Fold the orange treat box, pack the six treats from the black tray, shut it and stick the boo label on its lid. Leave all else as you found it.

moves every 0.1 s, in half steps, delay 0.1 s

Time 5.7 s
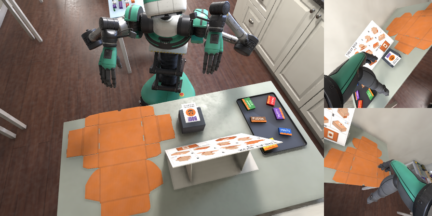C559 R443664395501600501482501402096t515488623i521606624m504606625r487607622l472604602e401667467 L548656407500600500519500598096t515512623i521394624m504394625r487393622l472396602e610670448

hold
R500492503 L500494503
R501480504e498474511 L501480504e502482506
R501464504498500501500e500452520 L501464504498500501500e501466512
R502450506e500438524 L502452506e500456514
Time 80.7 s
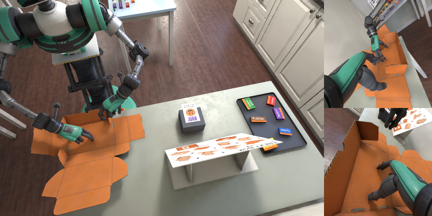C559 R385727346497600500599503486096t515494625i524598626m506610626r490540566l479539559e292671391 L433701364482595474586528543070t515496625i524411626m506411625r490460566l479461560e463690462

R524498527501500504500m501488501 L553528413464490521500
R523500525m500488501 L536544398466486524500
R520504520501500502500m500494500 L526550395470484524500
R516508516501500502500 L522548400472484523500
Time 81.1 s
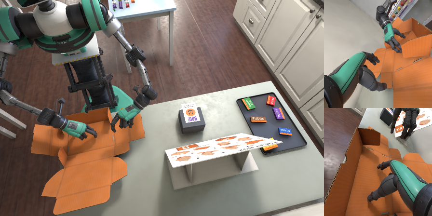C559 R390726352493600501599507486095t515492624i524601626m506603626r490540566l479539559e296671390 L446707342469578446575555537071t515496625i524410625m506410625r490460566l479461560e454691450

R510514510 L511534433482488516500
R505522507 L500516473492494506500
R502528503
R500536503 L498498501499500498500
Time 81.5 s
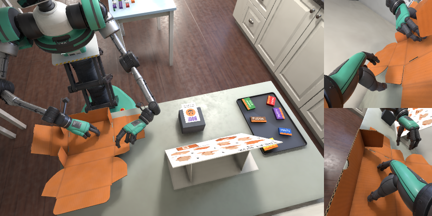C559 R392728353493600501599507486094t515492624i524601626m506600625r490540566l479539559e297672390 L449712330466568436567566535071t515496625i524410625m506410625r490460566l479461560e450688442

R497538502m500503501
R494536502m501504502
hold
Rm501505503
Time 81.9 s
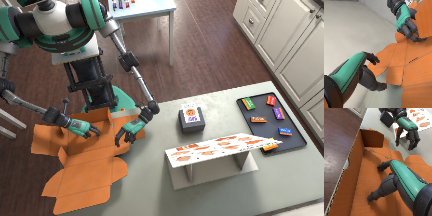C559 R393729353498600499599502486093t515492624i524601626m506598623r490540566l479539559e296673391 L448712331467568435567566534071t515496625i524410625m506410625r490460566l479461560e450688443

Rm500506503
Rm500507503
Ri499501499 L504504495
Rm500508503 L504506492
Rm500509503
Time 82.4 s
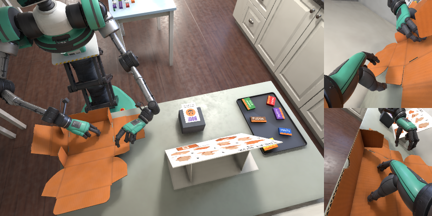C559 R393729353498600499599502486093t515492624i523601625m506598624r490540566l479539559e296673391 L449712330467568435567566534071t515496625i524410625m506410625r490460566l479461560e450688442

Rm500510503
Ri500500501m500511502
hold
Rm500512501 L505508494
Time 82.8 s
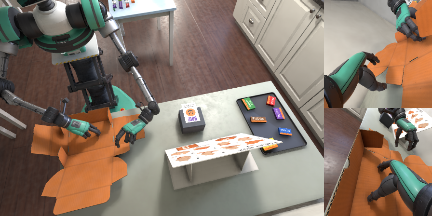C559 R392729353498600499599501486093t515492624i523603625m506598626r490540566l479539559e296673391 L448712330467568435567566534071t515496625i524410625m506410625r490460566l479461560e450688442

R497534502 L508524480
Rm500513501 L509542464
Rm500513500 L496538463
Rm500514500 L480524472502500499500t500498500i500502500m500502500
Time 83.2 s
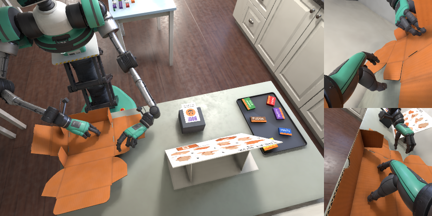C559 R392729353498600499599501486093t515492624i523602626m507599626r490540566l479539559e295673391 L448718325466568435567566534071t515496625i524410625m506410625r490460566l479461560e449680433

L471512484t500497500i500501500
Rm499515500 L465502493500502497500t500489500i500505500m500506499r500500498l500500498
L473490510498506494500t500501500m500504500r499500500l501500500
L480478527495506489500i500506500m500505500r500500501
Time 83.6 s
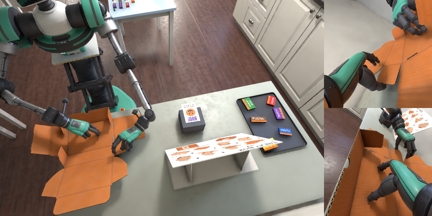C559 R392729353498600499599502486093t515492624i523602626m506599626r490540566l479539559e295673391 L442717325467569435570564532064t513494624i524414625m506415625r490460565l479461559e446684436

Rm499516499 L474470536498508487500t502502500i500505500m500505500r500500501l500500501
Rm499517499 L466464539505510487500t502500500i500506500m500507500
L454468521512508486500i500510500m500511500
Rm499517499 L441478500516504488500t501496500i500501500m500501500
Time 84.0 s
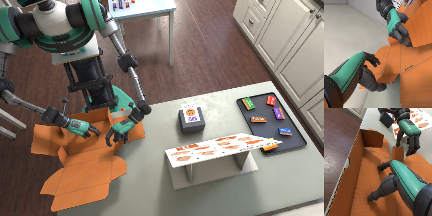C559 R392729353498600499599502486094t515492624i523602626m506600625r490540566l479539559e295673391 L436711332471573438577556529061t514497624i524420626m506421625r490460566l478461560e447692444

L436492482516500491500t502487500i500502499m500501499r500500498l501500498
L435510470513494493500t502481499i499503499m500502498r500500497l501500497
Rm499517499 L441528466508492494500t502476498i499508499m500507498r500500497
L452542468505494497500t501479497i499508499m500508498r500500497l501500497
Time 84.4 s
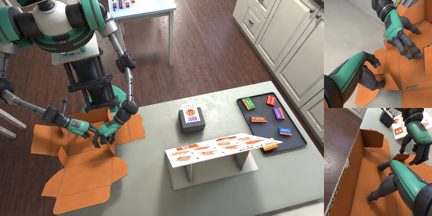C559 R392729353498600499599502486094t515492624i523602626m506600625r490540566l479539559e295673391 L420711328478582446581546537039t516481624i523427625m506427623r490460564l479461557e444692442

Rm499518499 L467544472502496499500t501488498i500506499m500506499r500500497
Rm499518498 L481542477500496500500t501488498i500511499m500511499r500500497l501499498e487496489
L494528485t501490498i500511499m500511499r500500497l500499498e499496496
Rm499518498 Lt501489497i499511498m500510498r500499497l500499498
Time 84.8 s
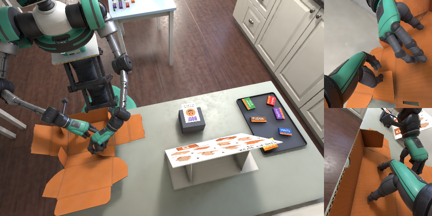C559 R392729353498600499599502486094t515492624i523602626m506601625r490540566l479539559e295673391 L415718324480582446580545540010t517464621i523439624m506439622r490460560l479460554e440691439

Lt501490497i499507499m500506499l500499498
Lt498514505i501492503m500492504r500500504l500501503
Lt497520506
R500530503t500506501m500499501 Lt497522506l500501503
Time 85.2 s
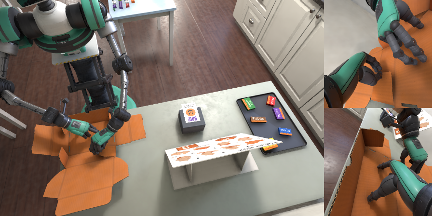C559 R392729353498600499599502486096t515492624i523602626m506609624r490540566l479539559e295673391 L415719324480582446580545540017t515469624i523437625m506436625r490460562l479461556e440691439

Rt500515503i500495502m500490503r500500497l500500498 Lt498514502i501497500r500500502l500500502
Rt500524503i500490502m500484502 Lr500500502l500500502
Rm500484502r500500497l501500497 Lt500504500r500500502
Rt501514501m500487502r500500497 Lt500501500r500500502l500500502
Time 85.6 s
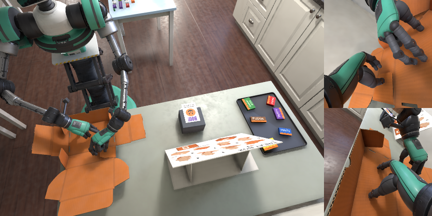C559 R393729353497600499599503486082t514504627i523598627m506603624r490540563l479539557e296673391 L415719324480582446580545540031t514480626i524434625m506434625r490460565l478461558e441691439

Rt501506501i500496501m501491502l501501498 L500504497t501499500
Rt501500500i501498501m501494502r500500497l500500498 Lt501497500
Rt501496499i501500500m501495501r500500497l500500498 Lt501496499
Rt501494499i501501500m501496501l500500498 Lt501495499
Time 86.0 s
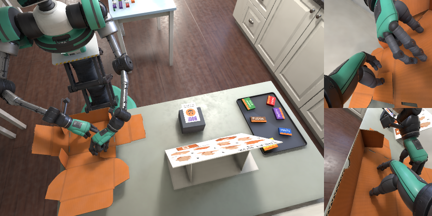C559 R393729353497600499599503486079t514507627i523597627m506602624r490540560l479540555e297673391 L415719324480582446580545540030t514479626i524434625m506434625r490460566l478461559e441691439

Rr500501498l500501498 Lt501495499
Rt501493499i500503499m501498501 L500500497t501496499
Rt500494499r500502500l500501500 L510482507503506493500t501496500
Ri500502499r500501501l500500501 L524464517506510484500t501497500
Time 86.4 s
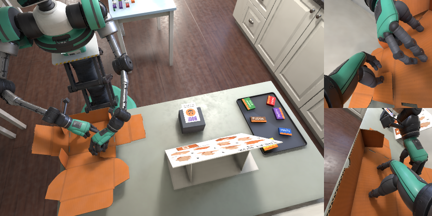C559 R393729353497600499599503486085t515501626i523598627m506603624r490541558l478541553e297673391 L416717324481583447581543539024t515473624i524434625m506434625r490460566l478461559e442691439

Rt500495499m500498502r500501502l500500502 L535460522507514475500
Rr500500502l501499502 L542468524509516471500t500502500i500498500m500498500
Rt500499500m500497502 L542486521509512474500
L540500518507508478500t499503500
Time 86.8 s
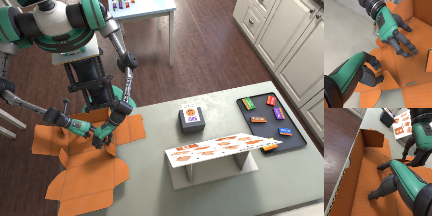C559 R393729353498600499599502486090t515496625i523598627m506604624r490541561l479540555e296673391 L424710330493588453592524532026t515473624i524432625m506432626r490460566l478461559e450686440

L536510516504506482500
Rt501504501i501500500m501495502l500500499 L528512515502506486500t500501500
Rt501508501i500498500m501493502r500501498l500501498 L519512509501504492500
Rt501508501r500500497
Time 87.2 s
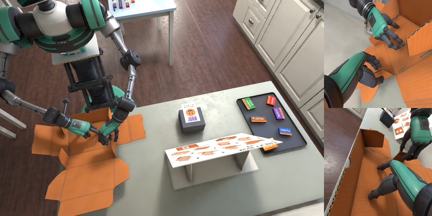C559 R393729353498600499599502486087t515498626i523598627m506603624r490541560l479540554e296673391 L431712334501589455595514529028t515474624i524432625m506432626r490460566l478461559e453685442

Rt500508501i500498500m500492502r500501497l500501498
Rt500504501m500494502r499501497l500501498
Rt500501500i501501500m501495502
Rt500498500i501502500m501497502
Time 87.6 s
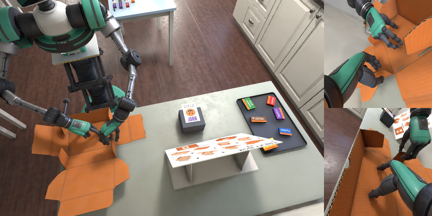C559 R393729353497600499599503486084t515501626i523596627m505603624r490542557l478541552e297673391 L431712334501589455595514529028t515474624i524432625m506432626r490460566l478461559e453685442

Rt500499500m501496502r500500501 L499502498
Rl500500501
Rt500502500i500499500m500495502 L500502497
Rt500505500i500498500m500493502r500500499l501500500
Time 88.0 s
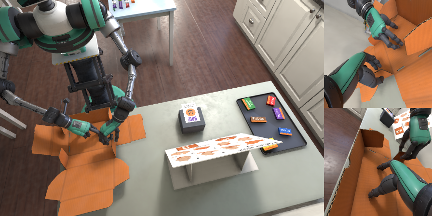C559 R393729353497600499599502486085t515501626i523598627m506603624r490542558l478542552e296673391 L431712334501589455595514529028t515474624i524432625m506432626r490460566l478461559e453685442

Ri500498500l500500499
Rt500504501r500501499
Rt501500500i501502500m501496502 L501504494t500495500i500505500m500505500
Rt500497500m501497502l501500500 L501504492
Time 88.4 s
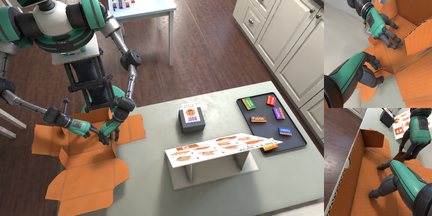C559 R393729353497600499599503486083t515501626i523596627m506603624r490543556l478542551e296673391 L431712334501589455595514529027t515474624i524432625m506432626r490460566l478461559e453685442

Rt500498499r500499501l501499501 L502504489t500495500i500505500m500506500
Rr500499502 L503504488t500496500i500505500m500506500
Rt500502500m500495502 L503504490503500500500t500496500i500505500m500506500
Rt500500501m500495502r499500500 Lt500496500i500505500m500506500
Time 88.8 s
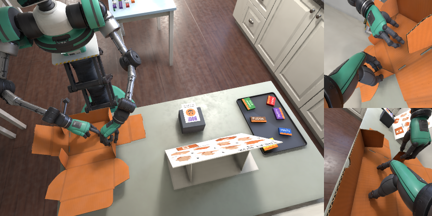C559 R393729353498600499599502486086t515500626i523598627m506603624r490542558l478541552e296673391 L431713332501589455595514529012t515468624i524440625m506441626r490460566l478461559e452684440

Rt500499500m500496502 Lt500496500i500505500m500506500
Rt500497500i500502500m500497502r500500501l500500501 Lt500496500i500505500m500506500
Rt500496499r501499502l501500502 Lt500495500i500506500m500505500
Ri500502499m500498501r501499503l501499503 Lt500495500i500506500
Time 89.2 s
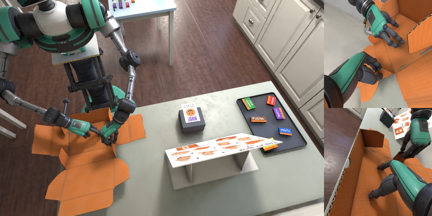C559 R393729353498600499599502486089t515497626i523599626m506604624r490542559l478541553e296673391 L431713332501590456595514529003t515464625i524446626m506447626r490460566l478461559e452684440

Rt501502500i501500500m500496502 Lt501487495i498506497m500507496r500500499l501500499
Rt501505501i500498500m501494502r500500499l500500499 Lt503474487i496511493m499514491r500500497l501500497
Rt500504501 Lt505463478i495516490m498520486
Rt500502500i500499500m500495502 Lt505464480i497515492r500500497l501500497
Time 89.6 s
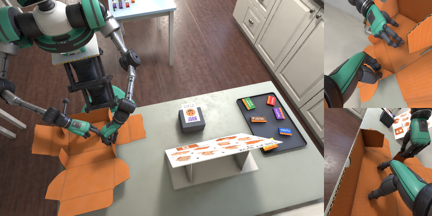C559 R393729353498600499599502486089t515498626i523600626m506604624r490541560l479540554e296673391 L431713332501590456595513529000t515461623i523449624m505448625r490460563l479461557e452684440

Rt500499500m500496502 L501500502r500500497l501500498
Rt500498500i500500501m500497502l500500501 L503498510497500500500l501499498
Rr500500501 L502496516i500516492r500500497l500500498
Rt500497499i500501500r500500502l500500502 L500498520
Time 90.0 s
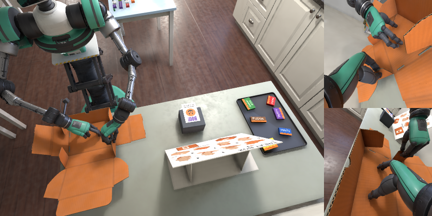C559 R393729353498600499599502486090t515497626i523600626m506604624r490541559l478540554e296673391 L431713335501589454595513528000t514461623i519449624m506448625r491460560l479460555e453686442

Rt500498500r500500503 L498500521500502500500r500500497l500500498
Rt500499500 L496502522i497513494l500499498
L496504522503500500500
Rt500502500i500499500m500496502 L498506521506500501500t506464479i495511494m498519489r499499499l500499499
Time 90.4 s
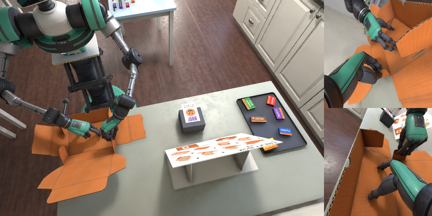C559 R393729353498600499599502486091t515496625i523600626m506604624r490541562l478540555e296673391 L430713339501589454595513527000t514461624i526451624m506448624r491460558l479460552e455688447

Rt500505501i500498500m500494502r500500498l501500499 L497510520
Rr500500497l501500498 L497512520507502500500
Rt500502501i500499501m500495502 L497514520508500501500t508465480i498514493r500498499l500499499
Rt500499500m500496502 L497516520510500503500
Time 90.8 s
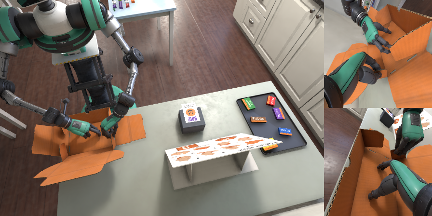C559 R393729353498600499599502486089t515498626i524600626m506604624r490541560l479540554e296673391 L429715343501590456595513527000t512460623i520449624m507448625r490459557l479459552e456689448

Ri500501500m500497502r499500500l500500501 L498520518511502502500
Rt500501500i500499500m500496502r499500501 L499522516513502501500
Rt500503500i500498500m500494502 L499524516513500501500t509465480i496512494m497520488r500499499
Rr500501499l500501499 L499528513513500501500
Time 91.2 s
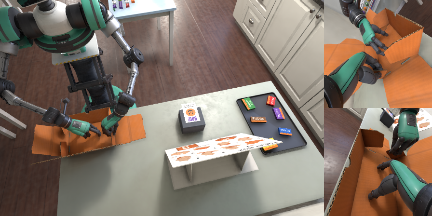C559 R393729353498600499599502486090t515498626i523600626m506604624r490541560l479540554e296673391 L429717346499592461595512527000t512460623i525450624m507448625r490458556l478458551e456689450

Rt500501500i500499500m500495502r500501498 L500526510511502502500
Rt500499500m500496502 L499520506508502501500
Rt501498500r500500501l501499501 Lt511465480
Rt501498500i500500501r500499502
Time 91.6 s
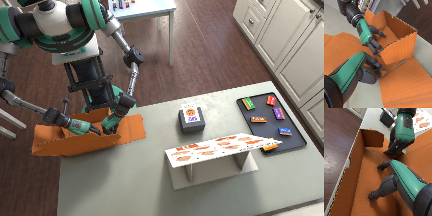C559 R393729353498600499599502486090t514498625i523600626m506604624r490542559l478541554e296673391 L428720348498594465595512527000t512460623i526450624m507448625r490457556l478458551e456690450

Rt501497499l501499502
R494524502m501497502r500499502l500499502
R496510501503500508500r500500502 L503514500
R496496501502500503500r500500502l500500502 Lt512464479i494513493m498520487
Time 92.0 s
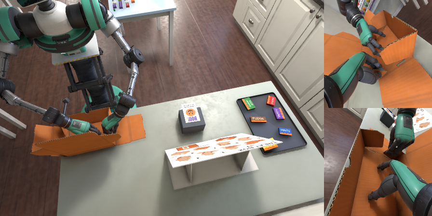C559 R393729353498600499599502486093t515495625i523600626m506605624r490541562l478539556e296673391 L428720348498594465595512527000t512460623i526450624m507448625r490457556l478458551e456690450

R494486499501500502500t500497500i501501500r500500504l500500504 L501516502504498499500
R487482492m500498500r500499503l501499502 L501516502
R472488485501500504500r500500502l500500502
R470502485r500500501
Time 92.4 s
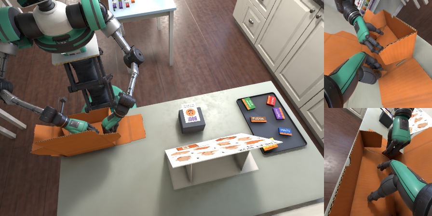C559 R389726352497600500599503486094t515492624i524601626m506601625r490540565l479539559e293672391 L428720348499594466595512528000t512460623i524449624m506448625r490457555l478458551e456690450

R480516490502500503500l500500501
R490524493 Lt513464479i495514493
R498530497
R499528498 L500516500504504499500
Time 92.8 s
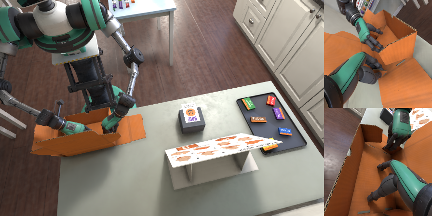C559 R387729350497600500599503486094t515492624i524601626m507600624r490540566l478539560e292673392 L428720348499594466595512528000t513460623i527451624m506448624r490457555l478458551e456690450

R497528500m499502501 L493514497505512497500
L488514494507518495500
Ri499500499m499503502 L484514492505522494500
Rm499504502 L484512492505522494500t512463478i491517491m499518489
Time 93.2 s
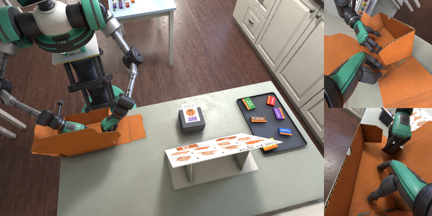C559 R387729350499600499599501486093t515492624i524601626m507599624r490540566l478539560e292673392 L427721348498594467598509519000t515461623i528448625m506450624r490457555l478458551e455688447

Rm499505503 L485512489505522494500
Rm498505503 L486510488504524492500i491520490m499515491
Rm498506503 L485510486504524492500t507465479i493522488
L489512488504520495500t504465480m499512493
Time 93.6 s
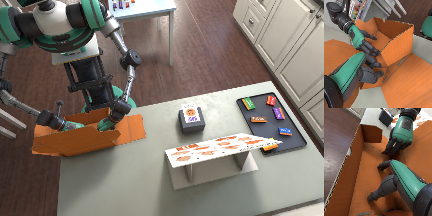C559 R387729350499600499599501486093t515492624i523601625m507599625r490540566l478539560e292673392 L423721346498595469600502500000t524459623i524445626m506455622r490457555l478458551e452684439

Rm498507502 L495514493
L500518497t499467481i495523488m499507495
Rm498508501 L502520499502500499500
L502522499t497469482i495524488m499506496
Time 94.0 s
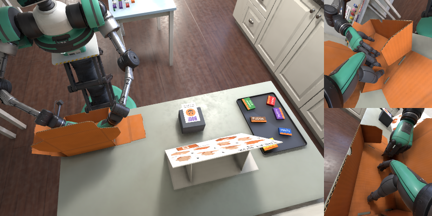C559 R387729350500600499599500486093t515492624i523601625m507599626r490540566l478539560e291673392 L421723345498595469600501496000t525457622i523445626m506456621r490457555l478458551e450683437

Rm498509500 L503522498
L504524499t496469482m499506497
hold
Rm497509500 Lt494469482m499505498
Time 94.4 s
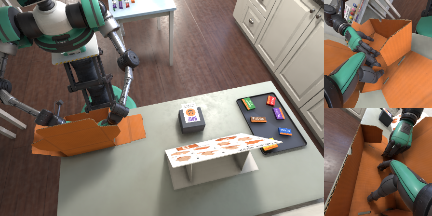C559 R386729350499600499599500486094t515492624i523601625m507600625r490540566l478539560e291673392 L421723345498595469600501496000t525457622i523445626m505456621r490457555l478458551e450683437

L503524498
hold
L503526498t493469482m500504498
L503528498
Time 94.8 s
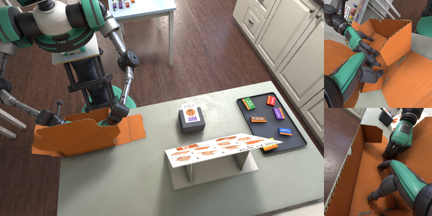C559 R386729351499600499599501486094t515492624i523601625m506600625r490540566l478539560e291673392 L421723345498595469600501496000t524457622i523445626m506456621r490457555l478458551e450684438

R500520497t500504500i501496501m500500501 L503532498t497468482i496521490m498509493
R500508497502500506500t500514503i500491502m500493501r500500499l500500499 L506534498
R500496497502500503500t501530502i499484502m500484500r500500497l501500497 L506536498
R500484497500500500500t501540499i499480501m500477499
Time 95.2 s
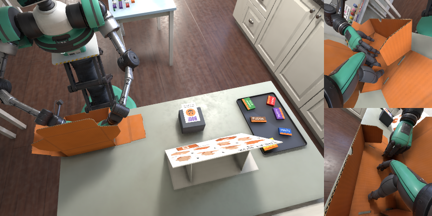C559 R386729351499600499599501486074t515505627i523592627m506594626r490540565l478539559e291673392 L421723345497595469600501496000t525456622i523444626m506456620r490457555l478458551e450684437

R502480499499500498500t501531497m500484498r500500497l501501497e492486496
Rt499477497i501512498m500511500r500500502l500500502
Rt499465499r500500502l500500502
R502504496
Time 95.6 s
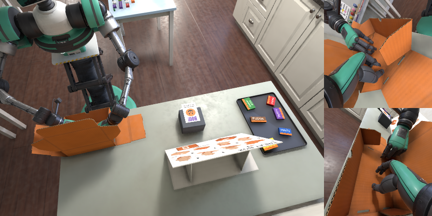C559 R386726351500600499599500486069t515508626i523592626m506592625r490540565l479539559e290672392 L421723345497595469600501495000t526456622i523444626m506456620r490457555l478458551e450683437

Rr500500501l500500501
Rr500500501 L502504496500500500500
hold
hold
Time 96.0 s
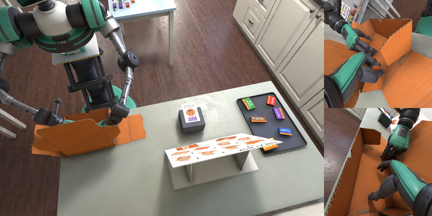C559 R386726351500600499599500486086t515496624i524597625m506597625r490540566l479539559e290672392 L421723345497595469600501495000t526456622i523444626m506456621r490457555l478458551e450683437

hold
hold
L502522506503500500500
R501502502 L504534509504500499500
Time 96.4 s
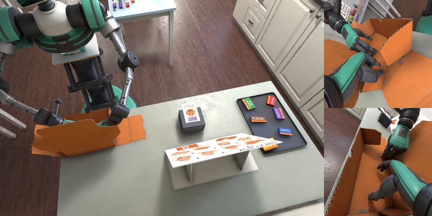C559 R386726351500600499599500486086t515496624i524597625m506597625r490540566l479539559e290671392 L421723345497595468600502495000t526456622i523444626m506456620r490457555l478458551e450683437

L503536510
hold
hold
hold
hold
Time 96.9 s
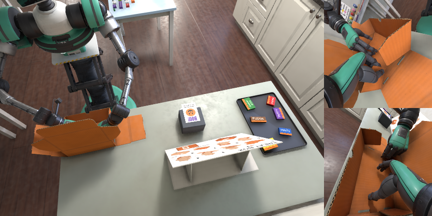C559 R386726351500600499599500486086t515496624i524597625m506597625r490540566l479539559e290672392 L422723345497595468600501495000t526456622i523445626m506456620r490457555l478458551e450683437

R502502496
R504502495
hold
hold
hold
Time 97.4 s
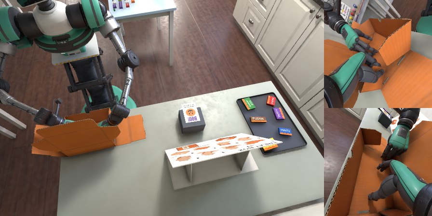C559 R387726351500600499599500486086t515496624i524597625m506597625r490540566l479539559e290672392 L422723345497595468600501495000t526456622i523445626m506456620r490457555l478458551e450683437

Re501510504
Re508528514
Re513542522
Re517544524
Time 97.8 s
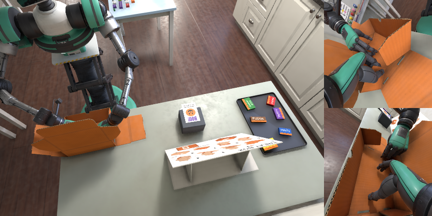C559 R386726351500600499599500486086t515496624i524597625m506597625r490540566l479539559e291674393 L422723345497595469600501495000t526456622i523445626m506456620r490457555l478458551e450683437

Re520544525
R503500498e524544527
Re523538525
R500502497
